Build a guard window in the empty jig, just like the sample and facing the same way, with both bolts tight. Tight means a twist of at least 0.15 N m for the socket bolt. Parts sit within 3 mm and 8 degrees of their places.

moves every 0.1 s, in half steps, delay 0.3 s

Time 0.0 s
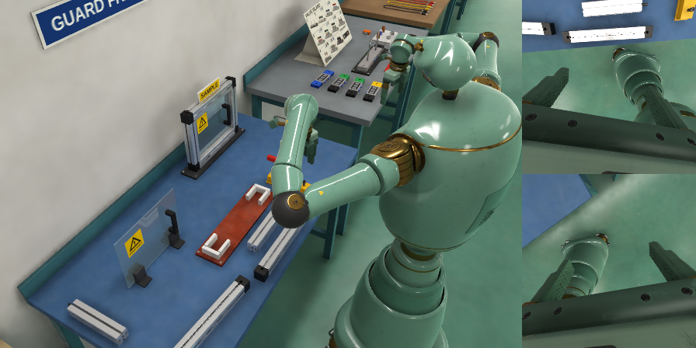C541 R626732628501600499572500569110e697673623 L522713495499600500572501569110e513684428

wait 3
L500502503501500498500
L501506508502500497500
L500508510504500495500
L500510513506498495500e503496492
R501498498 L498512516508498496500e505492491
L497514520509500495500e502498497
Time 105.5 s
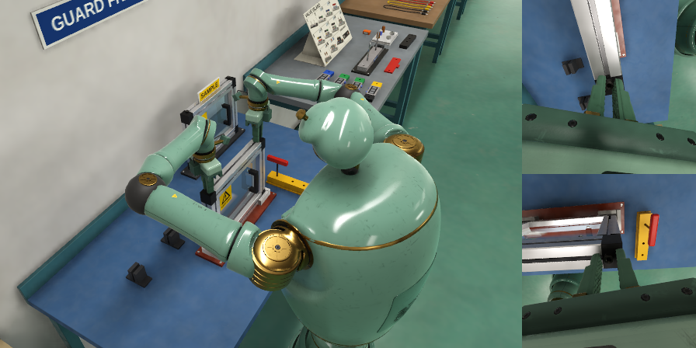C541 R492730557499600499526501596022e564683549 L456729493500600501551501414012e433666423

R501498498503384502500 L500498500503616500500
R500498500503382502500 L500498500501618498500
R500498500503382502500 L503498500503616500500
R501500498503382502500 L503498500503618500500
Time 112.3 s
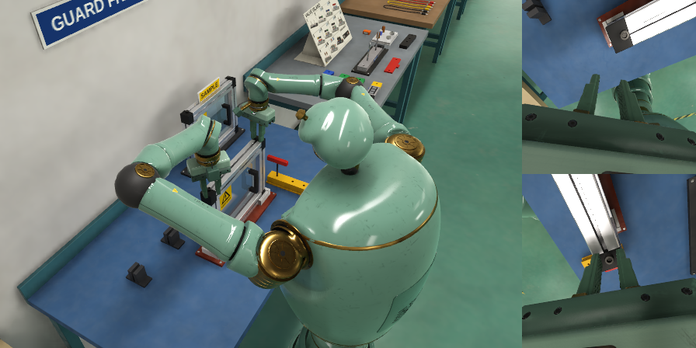C541 R492730557498600498409499541022e565676549 L461719472499600500592501539028e433648404

R501498498503382502500 L526484414
R500498500502382504500 L520488435
R500500500502384504500 L514492460
R502500501503384502500 L508494481
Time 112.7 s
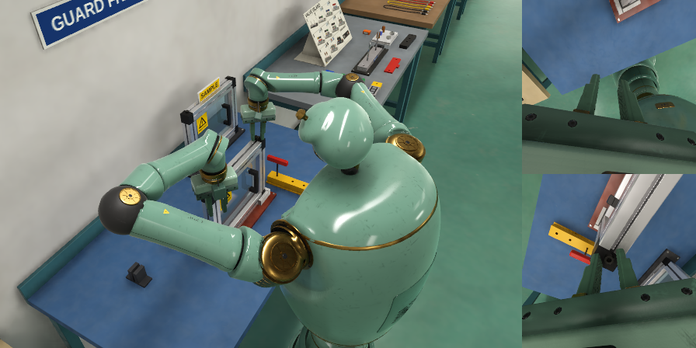C541 R492730557498600497411497454022e565673548 L467714451499600501592501538028e432648386

R500498500503382502500 L503498492
R500498500503384502500
R501498498503384502500
R501500498500384503500
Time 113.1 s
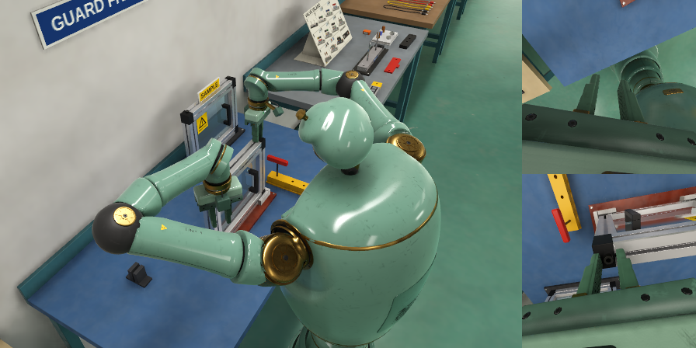C541 R492730557499600497480497402022e564670548 L469713443499600500592501538028e432648381

R500498500500382503500
R500498500503382502500
R503498500503382502500
R501500498502410501500
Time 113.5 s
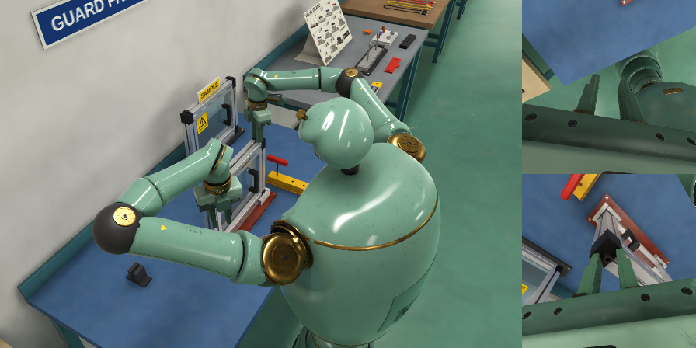C541 R492730557499600497564498423022e564668547 L469713443499600500592501538028e432648381

R500498500502458501500
hold
hold
hold
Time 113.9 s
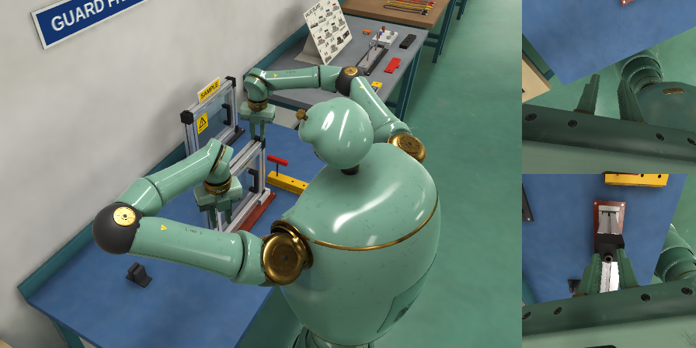C541 R492730557500600498599500487022e563666547 L469713443499600500592501538028e432648381

hold
hold
L501500498
L501502498
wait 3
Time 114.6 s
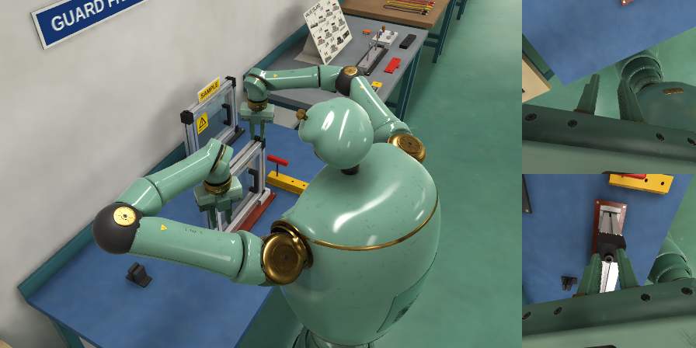C541 R492730557500600498599500488022e563666547 L469713443499600500592501538028e432648381

R501500498500500500478
hold
hold
hold
R500500500500526500500
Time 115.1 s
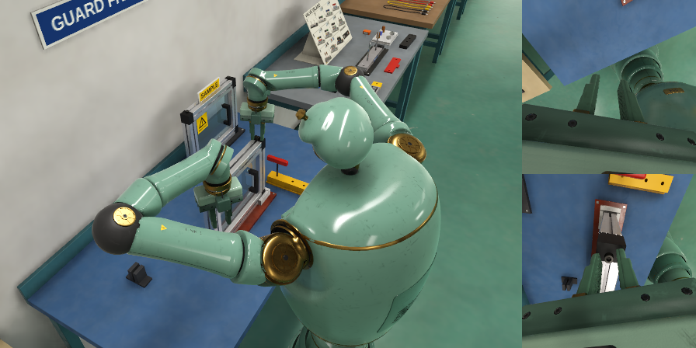C541 R492730557500600498599500488012e564666547 L469713443499600500592501538028e432648381

R500500500498574499500
R503500500497606498500
R503498500497616498500
R501498498497616498500
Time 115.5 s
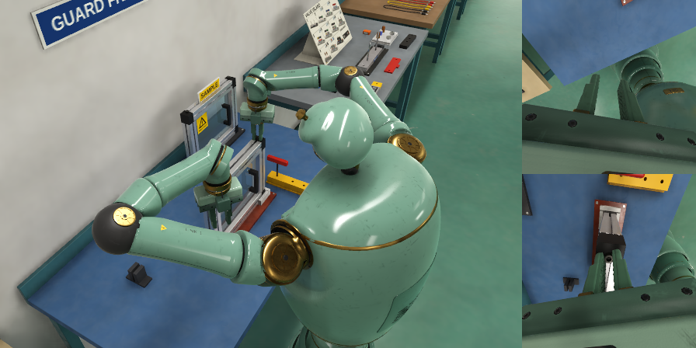C541 R492730557500600498596500472012e564667547 L469713443499600500592501538028e432648381

R501498498497616498500e505516504
R501498498497616498500
R501498498497618498500
R501498498497618498500
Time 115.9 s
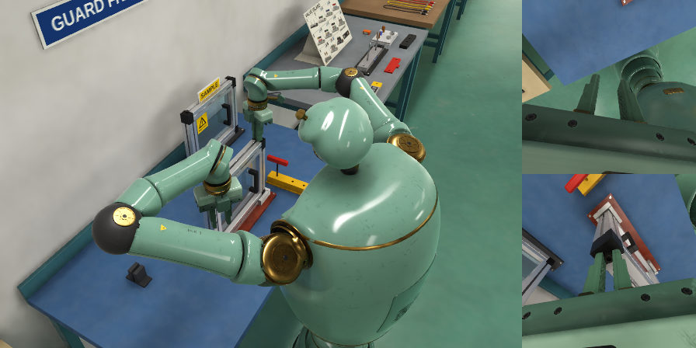C541 R492730557499600497539498408012e564670548 L469713443499600500592501538028e432648381

R501498498497616498500
R501498498495616496500
R501498498495618496500
R501498498497616498500
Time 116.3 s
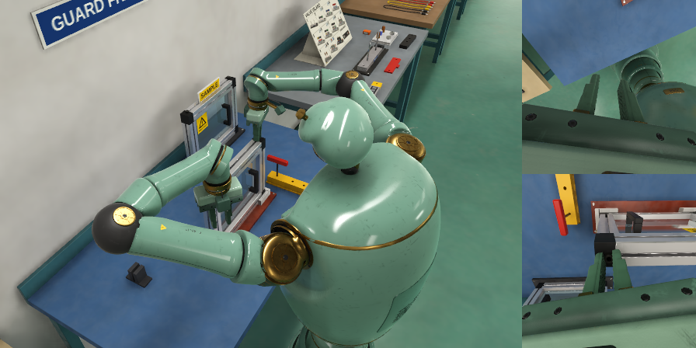C541 R492730557498600497453497412012e565672548 L469713443499600500592501538028e432648381

R502498497497616498500
R501498498497618498500
R500498497497618498500
R500498497497616498500
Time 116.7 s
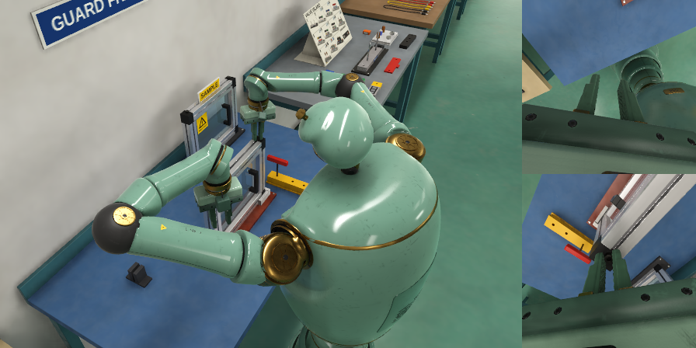C541 R492730557498600498402497482012e565675549 L469713443499600500592501538028e432648381

R501498498497616498500
R501498498497616498500
R501498498497616498500
R501498498497616498500
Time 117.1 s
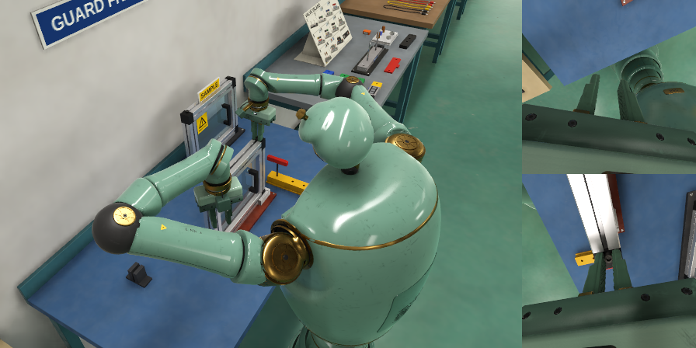C541 R492730557498600498425499566012e565678549 L469713443499600500592501538028e432648381

R501498498497616498500
R501498498497590498500e496520499
R501498498498544499500
L500498500
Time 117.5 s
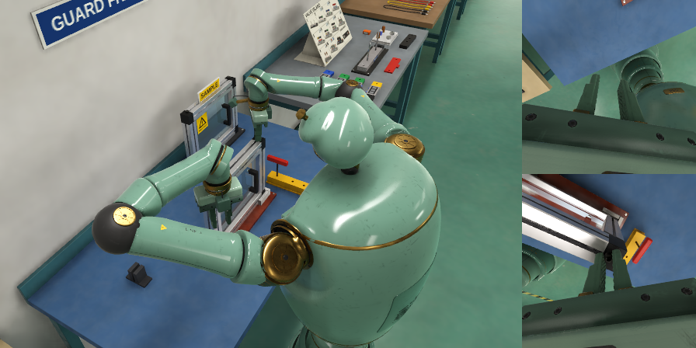C541 R492730557498600499504501600012e565681549 L469713443499600500592501538028e432648381

hold
hold
R500498500498500499516
hold
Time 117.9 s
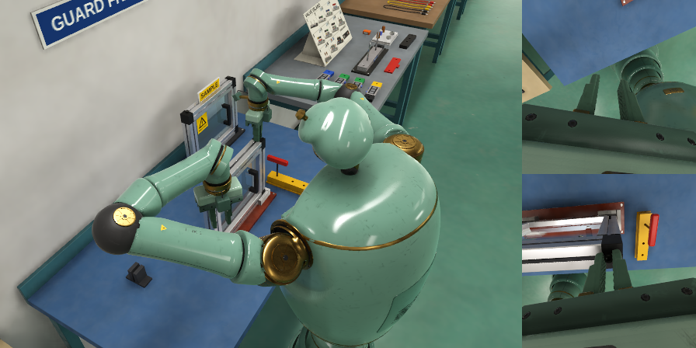C541 R492730557499600499534501594012e564683549 L469713443499600500592501538028e432648381

hold
hold
R501494498
R501486498502498501500
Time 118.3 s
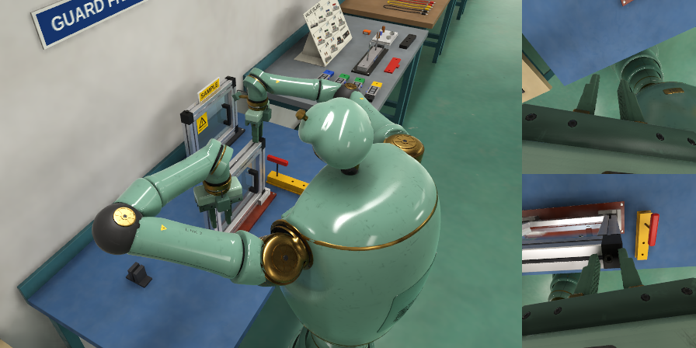C541 R492730557500600498534502594028e564683549 L469713443499600500592501538028e432648381

R503476500502490501500
R506470502500480500500
R508472503500466500514
R508484506502450501500
R510494510502442501500
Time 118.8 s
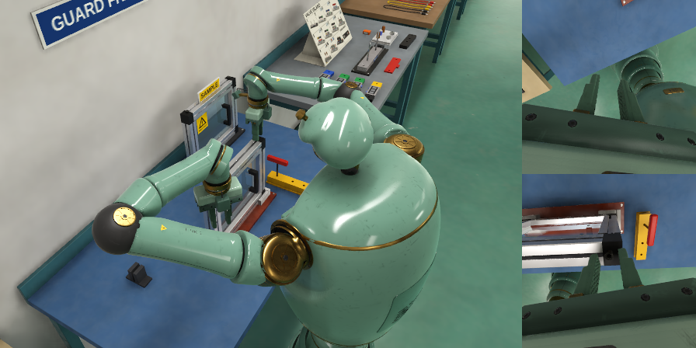C541 R493726557499600499529501596028e564680549 L469713443499600500592501538028e432648381

R513498510502440501500
R515500514502438501500
R515504517502438501500
R515508519502438501500
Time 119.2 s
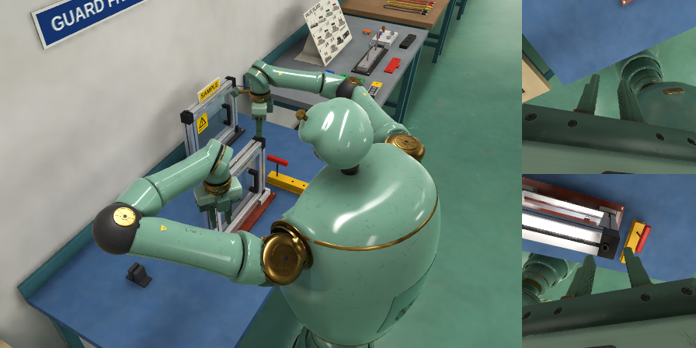C541 R495723559499600499491501600042e566677549 L469713443499600500592501538028e432649381

R516510522502438501500
R517512524502438501500
R517516524502438501500
R516520525502438501500
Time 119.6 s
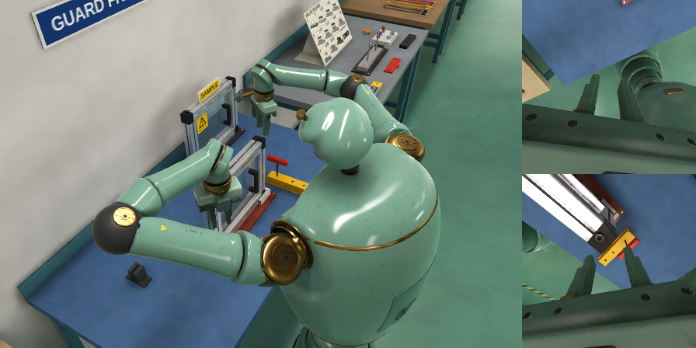C541 R498725563498600499446500584042e570676550 L469713443499600500592501538028e432649381

R516524528502436501500
R516526528502438501500
R516530528502438501500
R516534528503438500500
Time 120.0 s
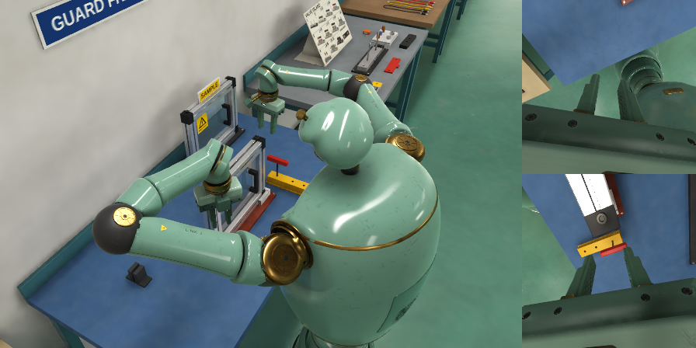C541 R501729569498600499413499549042e572676551 L469713443499600500592501538028e432649381

R516540528503438500500
R515544527502438501500
R513548525502436501500
R510550523502438501500
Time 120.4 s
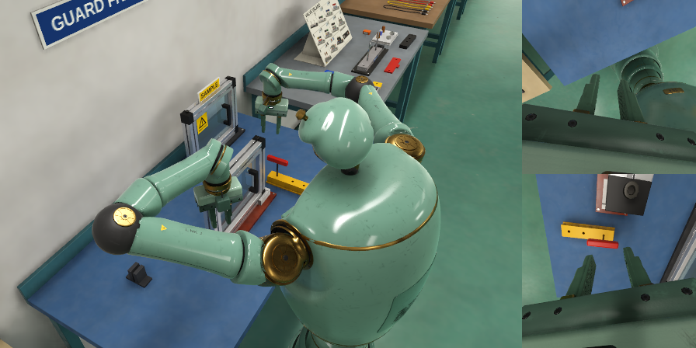C541 R505736575499600498400499503042e574679551 L469713443499600500592501538028e432648381

R508554519503438500500
R505560516503438500500
R503562512502438501500
R501564508502442501500
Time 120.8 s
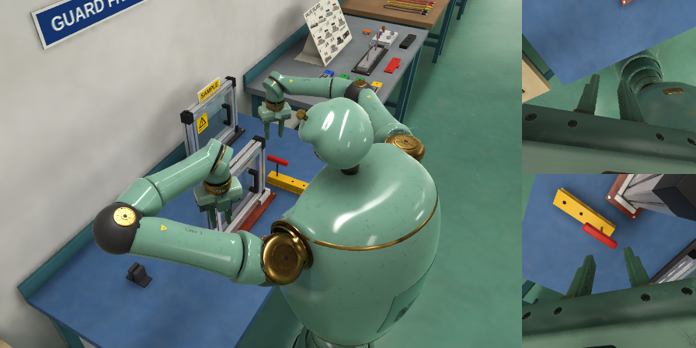C541 R508747580499600498410498456042e573683551 L469713443499600500592501538028e432648381

R498560506502448501500
R496546502502458501500
R498530499502472501500
R501516498502486501500
